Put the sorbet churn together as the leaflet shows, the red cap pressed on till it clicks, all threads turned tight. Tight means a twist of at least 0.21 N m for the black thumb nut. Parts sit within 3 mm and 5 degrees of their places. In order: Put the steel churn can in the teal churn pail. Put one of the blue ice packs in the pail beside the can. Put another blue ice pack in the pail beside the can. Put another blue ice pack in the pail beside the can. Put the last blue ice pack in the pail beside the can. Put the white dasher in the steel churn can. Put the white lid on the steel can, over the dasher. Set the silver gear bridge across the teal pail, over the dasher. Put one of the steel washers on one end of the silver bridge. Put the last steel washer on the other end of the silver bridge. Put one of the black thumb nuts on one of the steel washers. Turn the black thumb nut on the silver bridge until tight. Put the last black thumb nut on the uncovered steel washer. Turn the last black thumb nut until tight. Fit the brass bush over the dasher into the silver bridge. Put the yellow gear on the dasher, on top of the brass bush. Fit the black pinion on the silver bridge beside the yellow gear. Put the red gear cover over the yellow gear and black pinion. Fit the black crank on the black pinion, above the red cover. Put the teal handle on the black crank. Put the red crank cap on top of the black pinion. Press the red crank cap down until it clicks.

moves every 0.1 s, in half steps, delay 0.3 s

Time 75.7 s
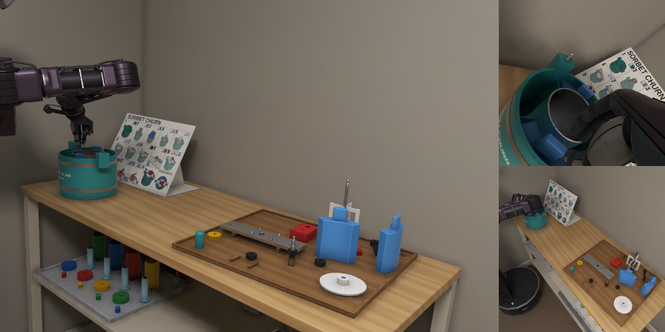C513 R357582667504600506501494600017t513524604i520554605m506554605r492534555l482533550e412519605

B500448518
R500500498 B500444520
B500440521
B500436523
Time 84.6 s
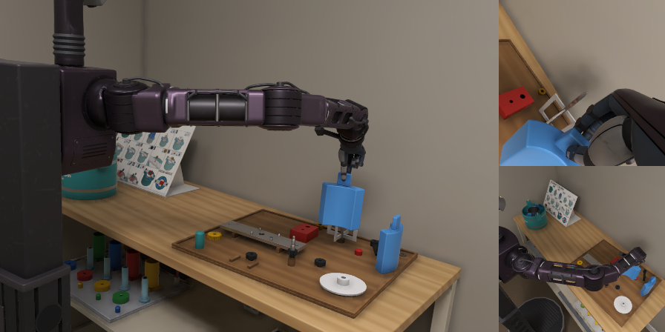C513 R570566565500600500533500594006t513530604i519549605m504549606r492534550l483534545e516520496

hold
R496496501
hold
Rt501520492r499501499 B500501501
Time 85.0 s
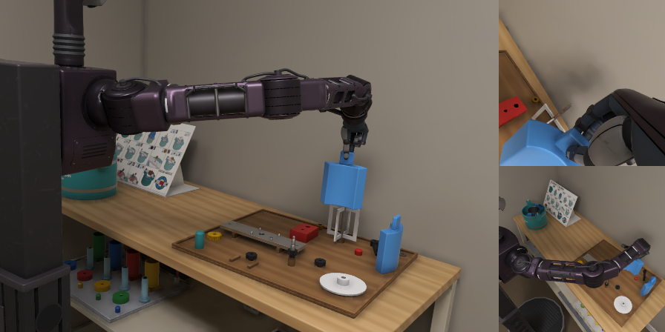C513 R570558565500600500533500594006t513530604i519549605m504549606r492534548l482535543e516517497

B502507510
B505519526
B509532543
B511541557
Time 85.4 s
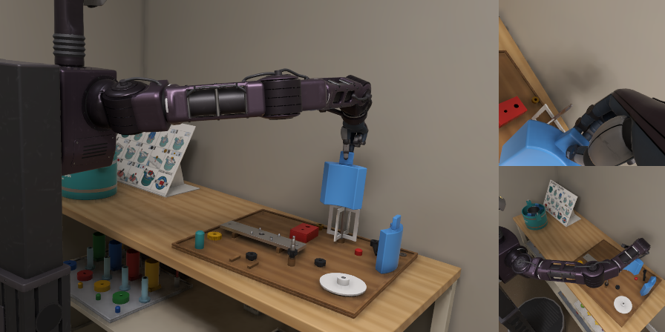C513 R569558567500600500532500595007t512530604i519549605m504549606r492535547l482535543e515516499

B512547564
B512548565
B511543559
B509535549
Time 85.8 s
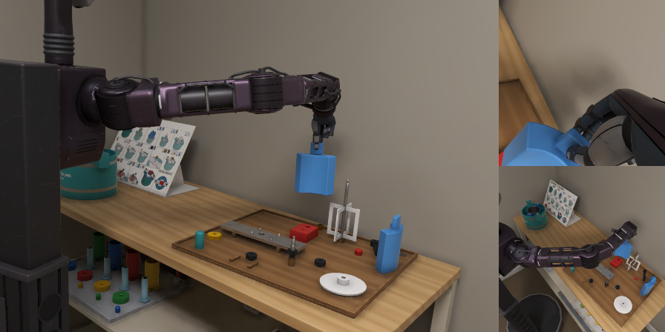C513 R545557606500600500517500599007t512530604i519549605m504549606r491535547l482535543e503516529

B506523532
B503511515
B505508513
B511515525
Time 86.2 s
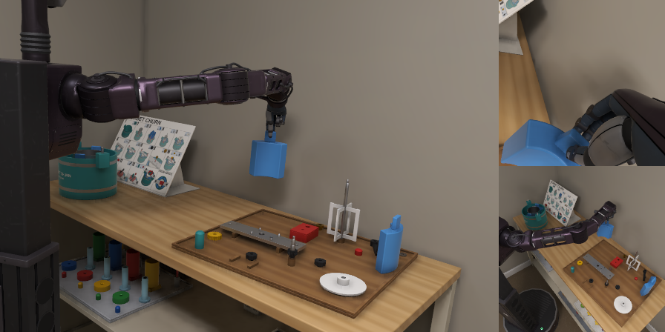C513 R517557637500600500503500600007t512530604i519549605m504549606r491535547l482535543e487517555

B518527542
B523536556
B526541564
B526542565
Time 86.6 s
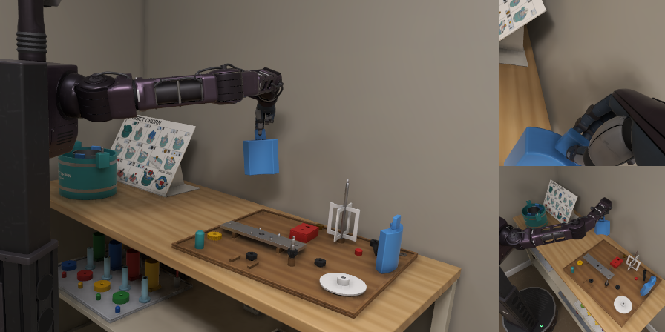C513 R506558651499600501496499600007t512530604i519549605m504549606r491535547l482535543e480517569

B524538559
B520530548
B513520532
B506509515
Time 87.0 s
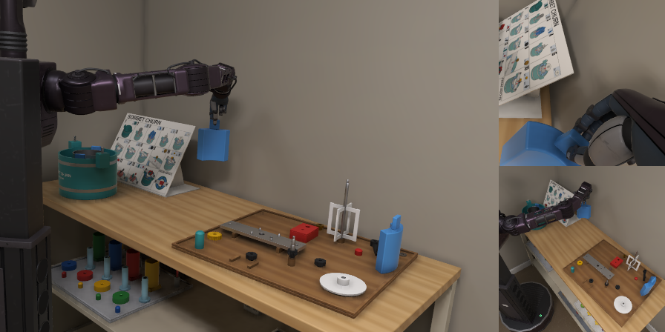C513 R463558691500600500477500597007t512529604i519549605m504549606r491535547l482535543e455516603

hold
hold
hold
hold
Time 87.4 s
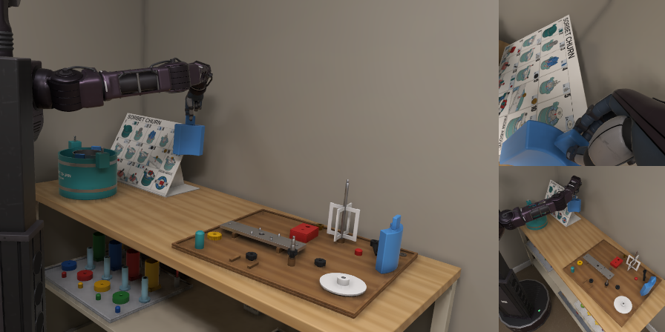C513 R449557700500600500471500596007t512529604i519549605m504549606r491535547l482535543e446517613

hold
hold
hold
hold
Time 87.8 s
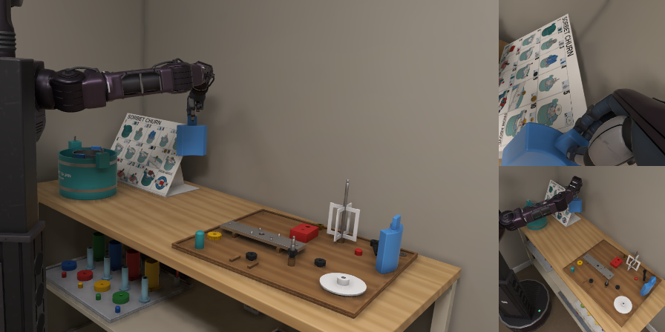C513 R450558700500600500472500596007t512529604i519549605m504549606r491535547l482535543e446517613

hold
hold
R466492496500490500500
R434490491500480500500
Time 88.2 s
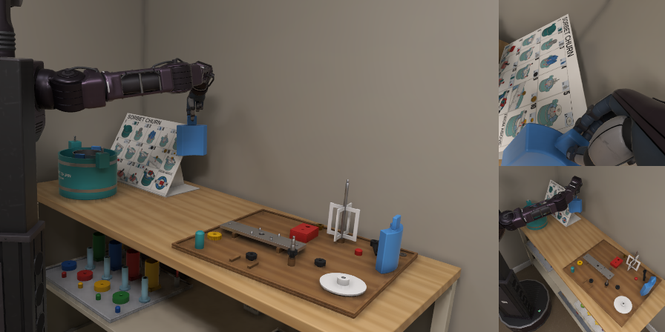C513 R450558700500600500472500596007t512529604i519549605m504549606r491535547l482535543e446517613

R394488488502468500500
R368486487502458500500
R352484486502452500500e489490514
R344484486500450500500e479484526
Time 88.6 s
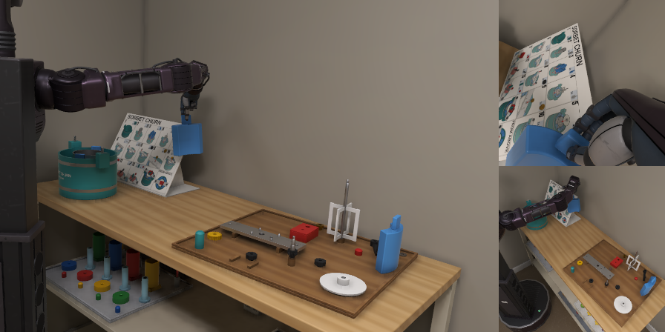C513 R440557699500600500461500592007t512529604i519549605m504549606r491535547l482535543e447516612

R344484486500450500500e471482533
R344486486500450500500e463488544
R344486486502450502500e456488549
R344486486502450502500e449490551
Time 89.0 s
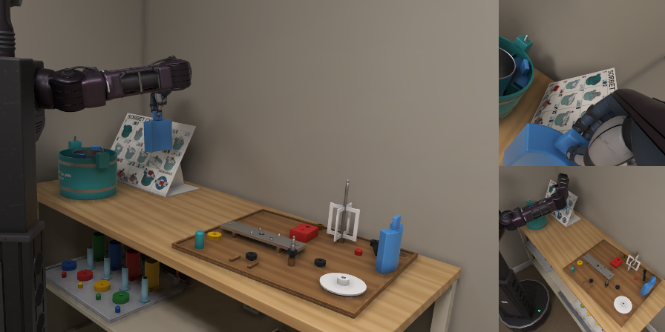C513 R411555697500600501433499575007t512529604i519549605m504549606r491535547l482535543e443514616

R346484485502452500500e440492558
R344484484500450500500t501521492i499491497m500489494r500501500e427490559
R344484484500450500500e417494561
R346486487502452500500e407494560
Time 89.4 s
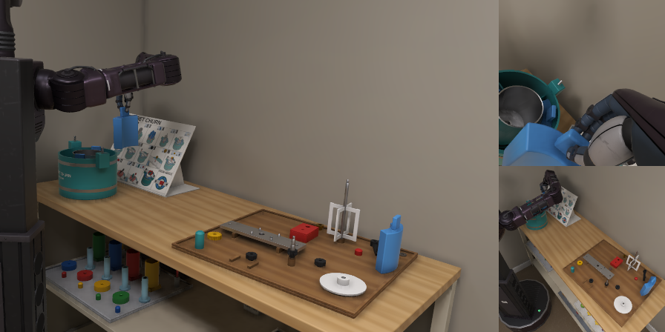C513 R381553695500600502412499548007t512529604i519549605m504549606r491535547l482535543e433512627

R350488487502452500500e400500554
R360492485502456500500e397502547
R396512488502468500500e422514534
R440530493502482500500e455520520
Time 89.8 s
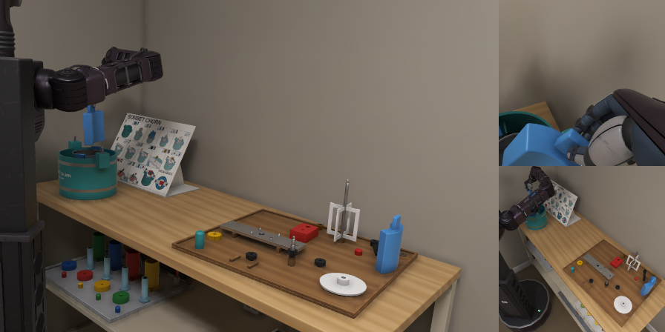C513 R351550693499600502401499517007t512529605i519549605m504549606r491536547l482535543e415510638

R478528496500492500500e484518507
R494510497e496506501
hold
R497496495502500500500
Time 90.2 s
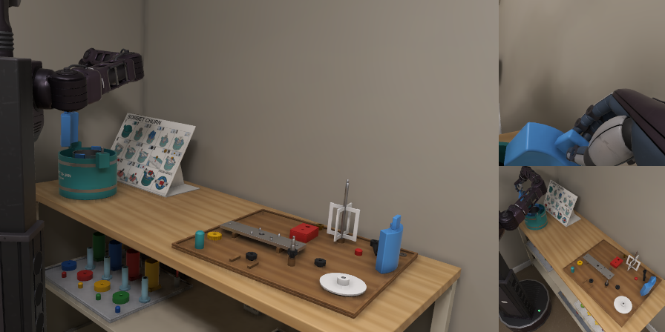C513 R336555691499600502400499501007t511529605i519549605m504548606r491536547l482535543e404513643

hold
hold
R501502496494506499500
R503506496490510498500
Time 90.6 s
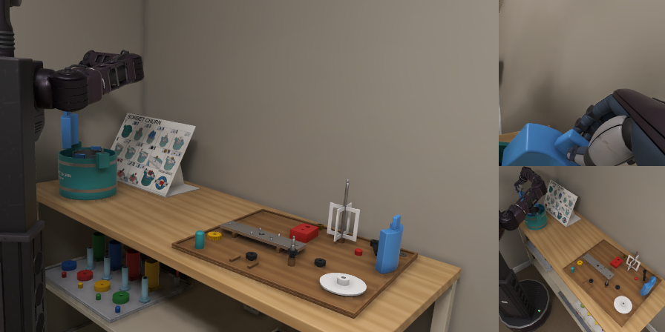C513 R336555691499600502400499501007t511529605i519549605m504548606r491536547l482535543e404513643

hold
R501500496496502499500
hold
R499496496500500500500
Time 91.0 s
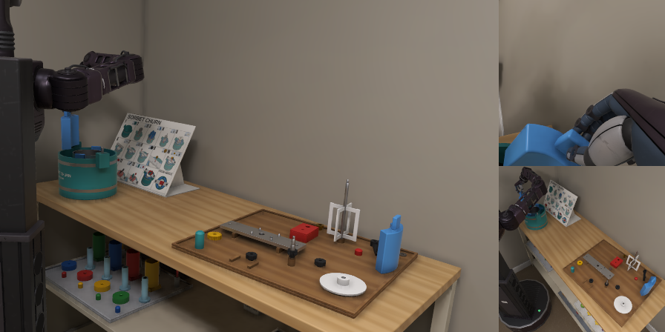C513 R337556691499600498400499505007t511529605i519549605m504548606r491536547l482535543e404514644

hold
hold
R498506498498500500500
R498516498496502499500
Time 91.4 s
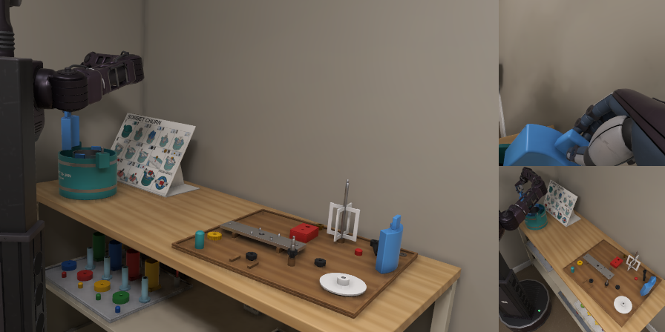C513 R337556691499600497400499505007t511529605i519549605m504548605r491536547l482535543e404514644

R496520497496502499500
R496522497498500500500
R496542497
R496568497e499532504
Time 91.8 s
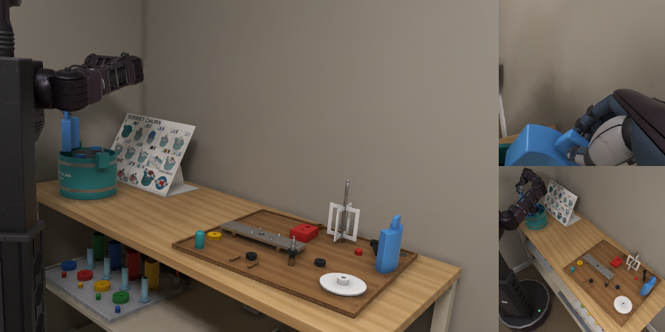C513 R337559691499600495400500506007t511529605i519549605m504548605r491536547l482535543e404516644

R496586497e499544504
R494590497e495548505
R494590497e493548505
R496586497
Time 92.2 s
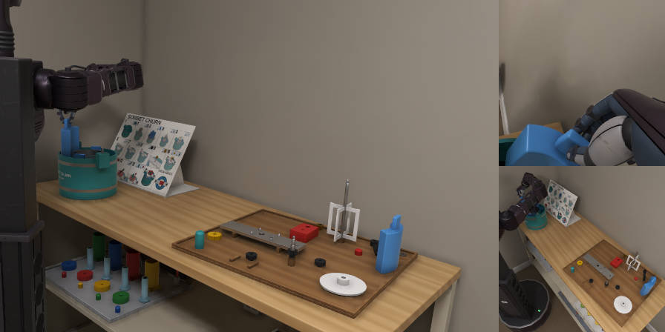C513 R337571691499600495400500505007t511529605i519549605m504548605r491536547l482535543e404522645

R498570498
R498550498
R498532498
R498520498
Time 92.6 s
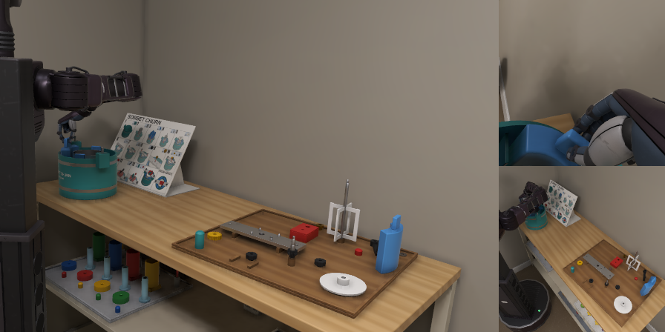C513 R336589691499600495400500505007t511529605i519549605m504548605r491536547l482535543e402531645

R497512495
R496508497
hold
Rt501522491m500491496
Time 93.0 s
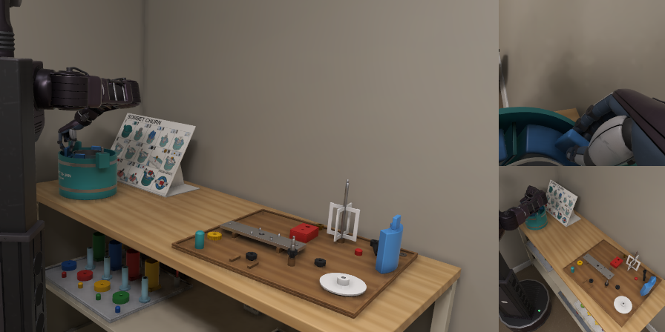C513 R336594691499600495400500505007t511529605i519549605m504548605r491536547l482535543e401535645

hold
hold
R498498498
R498496498
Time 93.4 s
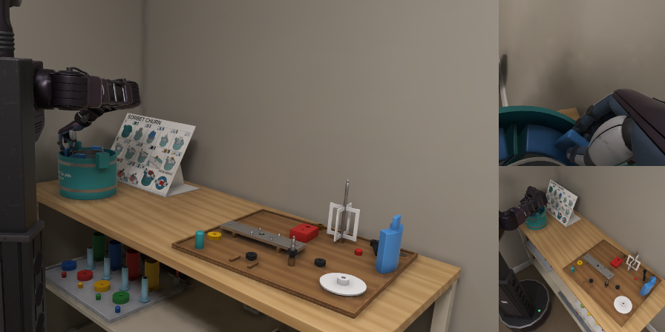C513 R336595691499600495400499505007t511529605i519548605m504548605r491536547l482535543e401535645

R498494500498502502500
R498496500495502503500
R498498500
R496502497
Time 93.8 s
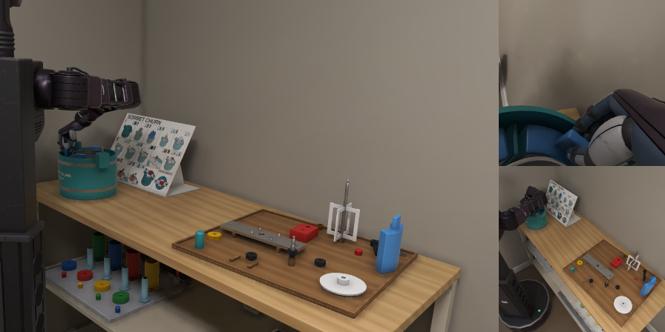C513 R336594691499600495400499506007t511529605i519548605m504548606r491536547l482535543e401535645

R496502497
hold
hold
R496504497t501512496i500495498m500495497
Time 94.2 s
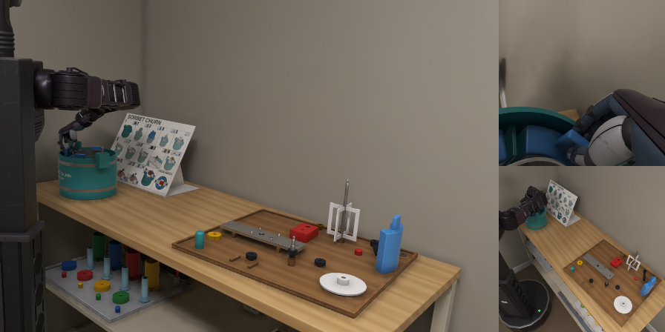C513 R336594691497600493400498506007t511529605i519548605m504548606r491536547l482535543e401536645

Rt500501500i500499500m500501500
Rt500498500i500502500m500503500
Rt500497499i500505500m500505500
Rt500497499i500505500m500506501
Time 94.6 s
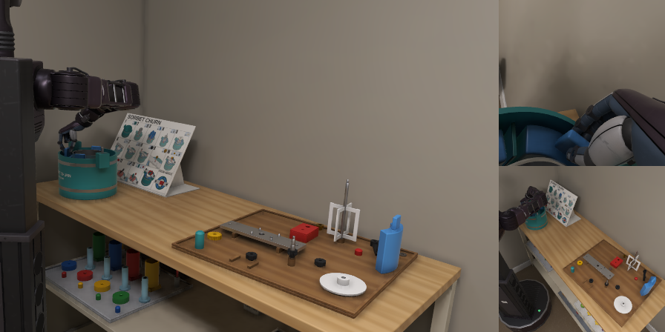C513 R336595691497600493400497506008t511528605i519548605m504548605r491536547l482535543e401536645

Ri500503500
Rm500507502
Rm499508502
R496492497m499509503
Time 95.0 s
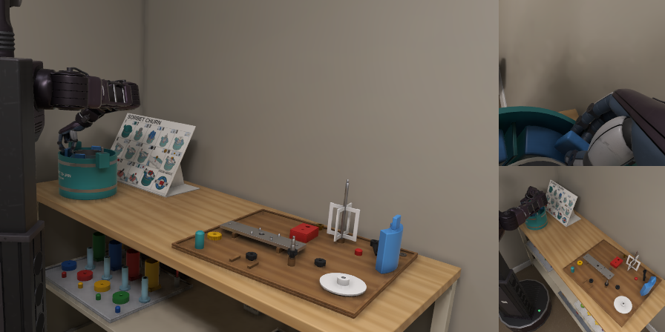C513 R336595691497600493400498506014t511524604i519552605m504549604r491536547l482535543e401536645

R496472497m499510503
R496446499m500509503e506464501
R498424500m500503501e511450498
R500422498m501498499r500498502l500499501e510454500
R501434496t501501500m501496499r500497503l501498503e504464501
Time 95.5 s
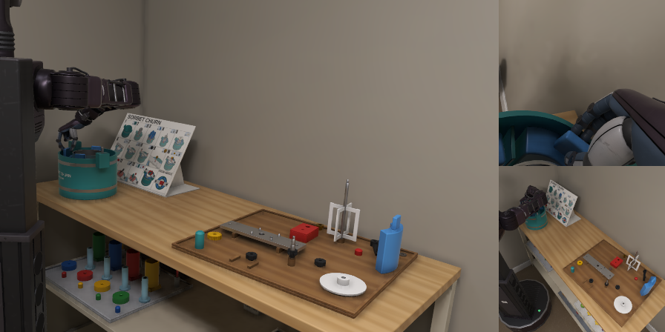C513 R336590691498600493400498506019t511524604i519553605m503558606r491536547l482535543e402533645

R498456498i501501500m501496499r500499505l500499505
Rr500500504l500500503
R498494498r500500503l500500502
R498498498r500499503l500500501
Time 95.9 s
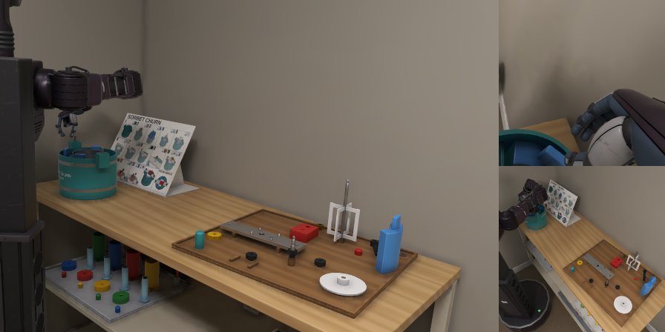C513 R336577691498600493400498506017t512524604i519553605m504555606r492534550l482533546e403526645

Rt501500500m501500500r500500502l500500501
Rr500500502l500500501
Rl500500501
R496512497502500498500r500500501
R496536497504502499500l500500501
R496558497509502498500
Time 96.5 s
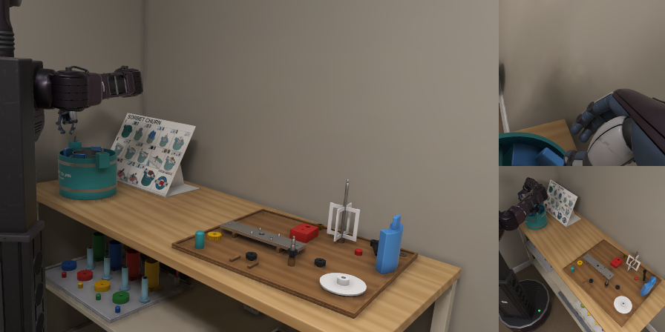C513 R336576691498600493400498506017t513524604i520554605m505554605r492534555l482533549e403525645

R496570499511502496500
R494568499509502496500
R494560497e494524499
R496540497
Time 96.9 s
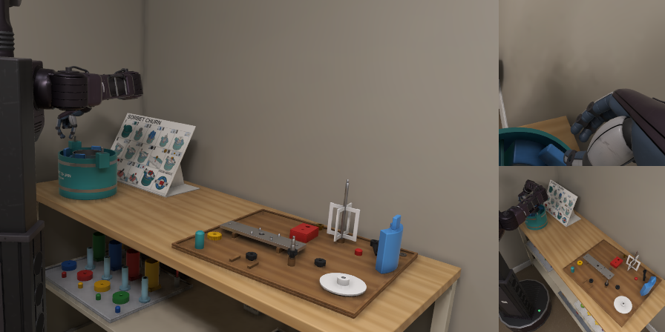C513 R336584691499600497400499507017t513524604i520554605m506554605r492534555l482533550e403530645

R498520498502500500500
R500512498
hold
Ri500503501m500504501
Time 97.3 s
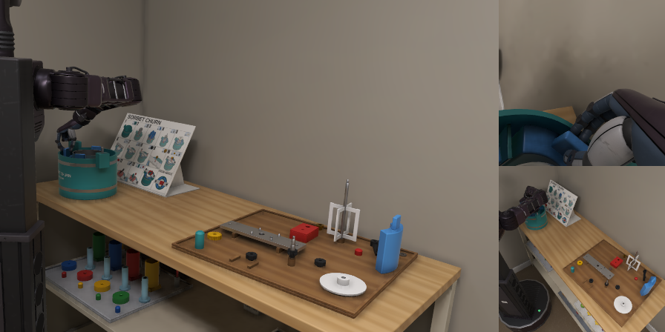C513 R335593691500600500400500508015t513524604i520552604m505552604r492534555l482533550e402533645

Rt500504500i500499501m500503501
hold
Rt500505500i500498501m500503502
Rt500504500i500496500
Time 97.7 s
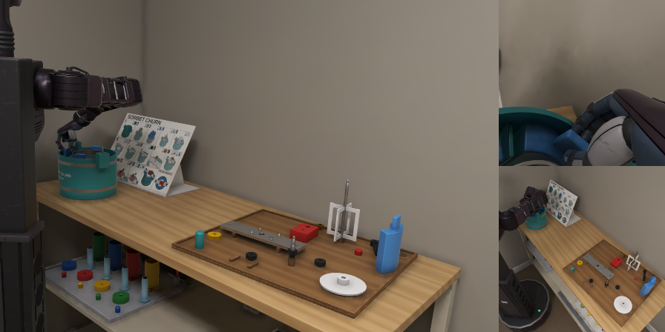C513 R336594691499600500400499508014t513525604i520551604m505551603r492534555l482533550e402534645

Rt500503499i500499500m500502502
Rt501511496i499496498m500499500r500500498l501500499
Rt502518493i498492497m500495499l501500498
Rt502520492i498491496m499495498r500500497
R498504498i499490496m499494498l501500498
R498498498r500500498l500500498
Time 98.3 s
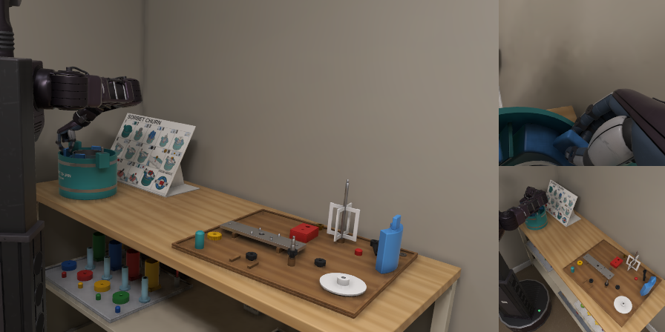C513 R336594691499600500400499508007t513530604i519549605m505550603r492534554l482533548e402534645

R498492500r500500498
R498490500r500500498l500500498
hold
Rr500500498l500501498
hold
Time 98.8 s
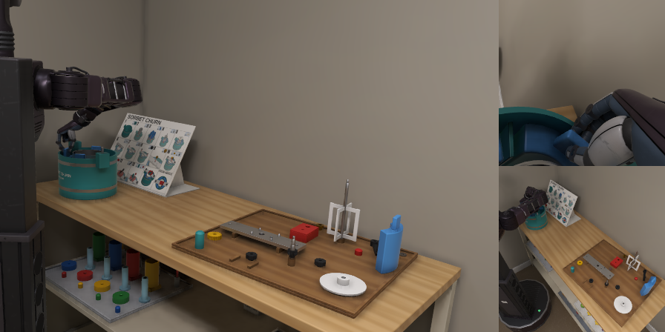C513 R336594691500600500400500508007t513530604i520549605m505550603r492533551l482533546e402533645

hold
R503498496505502505500r500501498l500501498
R507500495509504508500
R505502495507504507500
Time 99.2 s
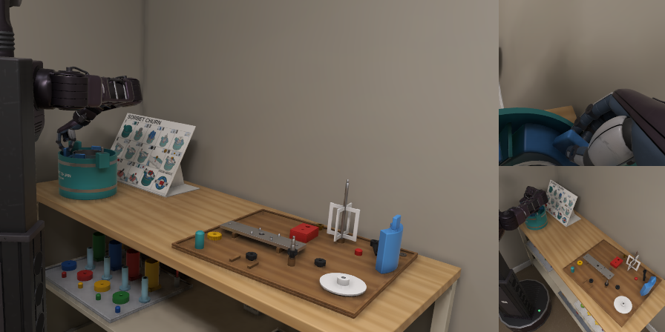C513 R336594691500600500400500508007t513530604i520549605m505550604r492533549l482534544e403533645

R503502496
Rm500493497r500501499
hold
hold
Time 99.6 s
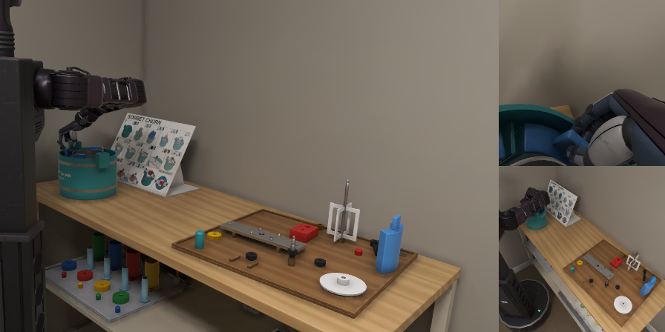C513 R337594691496600504401495510007t513530604i520549605m505550604r492534548l482535543e406534644

hold
hold
R499500496
hold
R501500496
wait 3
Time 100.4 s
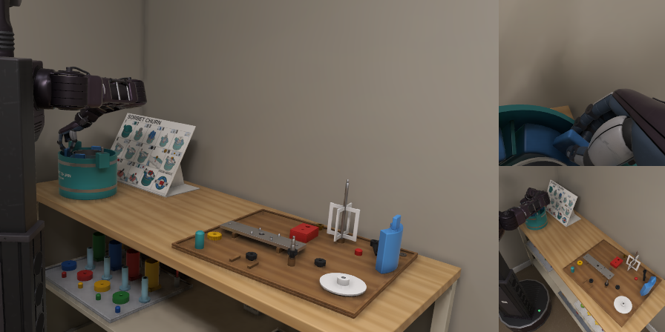C513 R337594691496600504401495510007t512530604i520549605m505550604r492535547l482535542e407534644

Rt502514495i498493497m500494497r500501500
Rt501505498i499498499m500498499
Rt500499500i500501500m500501500r500499500
Rt500497500i501503500m500503500r500499500
hold
Ri500501500
R498496498
R498480498
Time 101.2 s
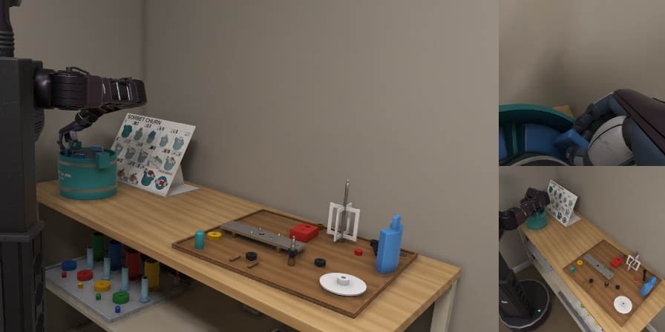C513 R337594691496600504401495510011t512528604i520551605m505552604r492535547l482535542e407534644

R498458498
R498436498
R498424498m500499500
R496430497t500499500i500501500m500499501r500499503l500499501e505456497
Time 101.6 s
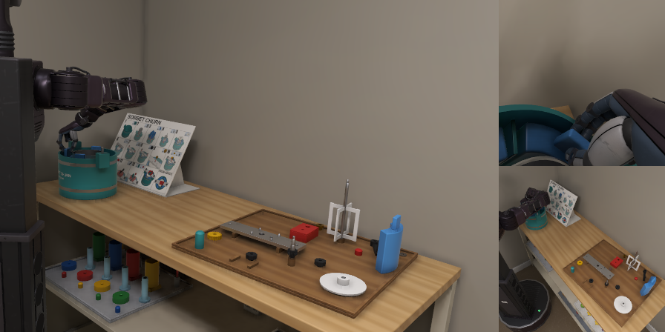C513 R337592691496600504401495510013t512527604i520553605m505553604r492535547l482535542e407532644

R496446497t500498500m500500501l500498504
R496470497r500499506l500499503
Rt500499501m500501501l501499505
hold
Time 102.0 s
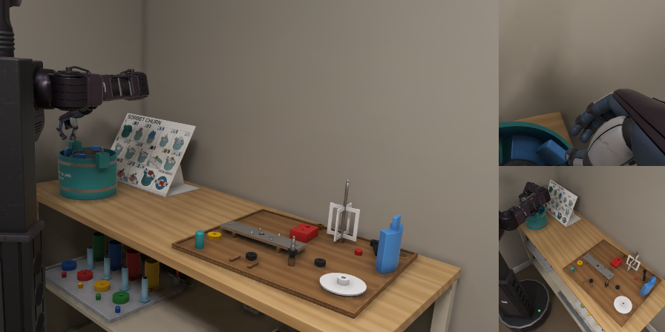C513 R337579691496600504401495510013t512527604i520552605m505553604r492534548l482535543e408524643

Ri500501500r500500502l501499503
Rr500500502
R498498498t501499500i500502501l500500501
Rt500491501i499511502m499494495
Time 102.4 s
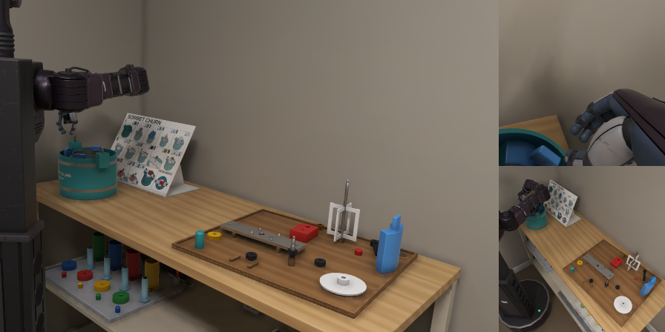C513 R337577691496600504401495510016t512525605i520553605m505554605r492533553l482533548e408524643

Rt500479501i498523502m499484480
Rt500470499i495529499m500484468
Rt501472498i496525497m501491466
Rt500482497i494514496m501497477l500500501
Rm500500489
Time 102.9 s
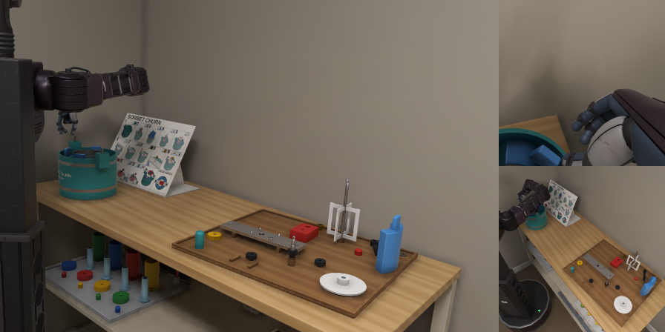C513 R337577691496600504401495510030t512513606i519569608m504542594r492533555l482533549e408524643

Rm500499495
Rt500499500
Ri500501500
B497496496
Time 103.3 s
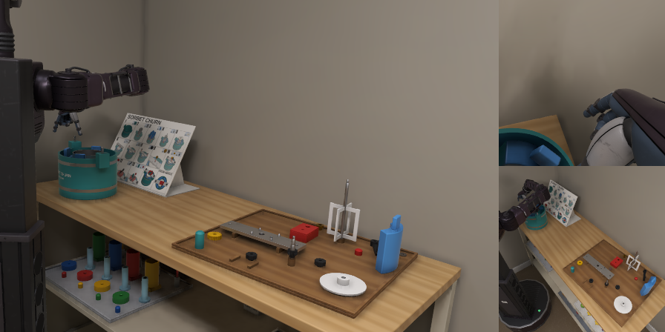C513 R337577691496600504401495510059t512490603i513588604m505537564r492534555l482533550e408524643

B491487488
B482477478
B474467468
B468459460
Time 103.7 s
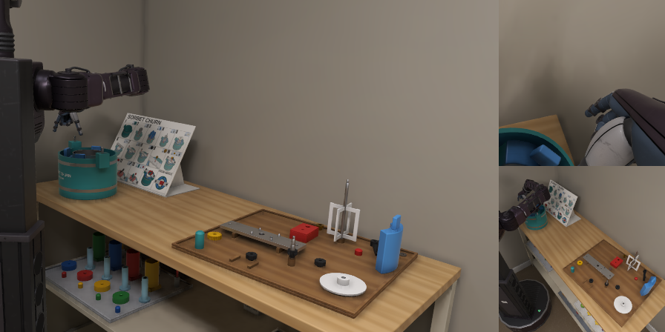C513 R339577691496600503401496511061t512489603i512590603m505536562r492534555l482533550e412524641

B464453455
B461451452
B460450451
B462452452
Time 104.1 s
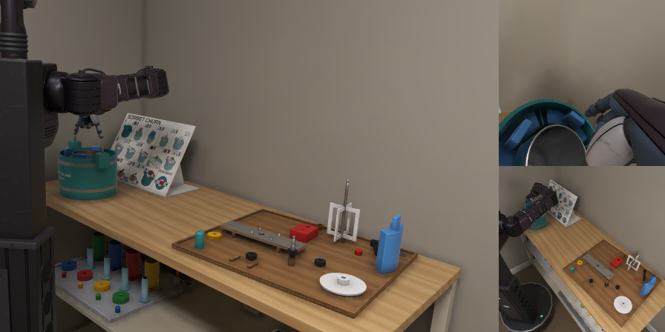C513 R369576679496600504402495520060t512490603i512589604m505536562r492534555l482533550e439523621

B465455456
B470462462
B476469470
B484479480
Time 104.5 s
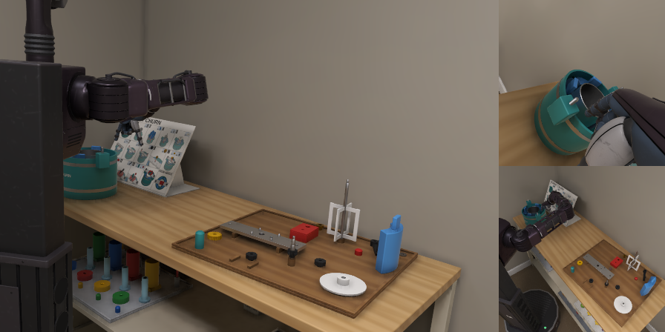C513 R409576659497600505406495534060t512490603i512589604m505536562r492534555l482533550e469524592

B492489490
B497494494
B496488490
B492477482
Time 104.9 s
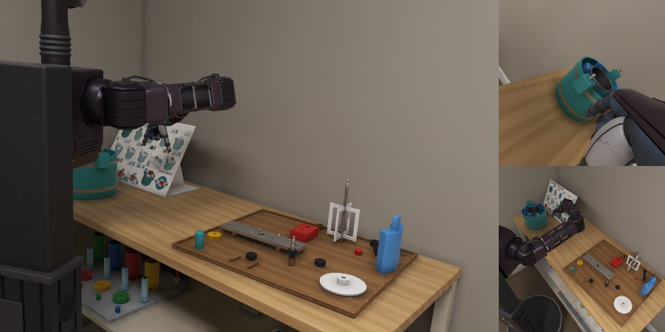C513 R430576644497600505409495541060t512490603i512589604m505536562r492534555l482533550e482524577

B488465473
B485456466
B482449460
B480445457
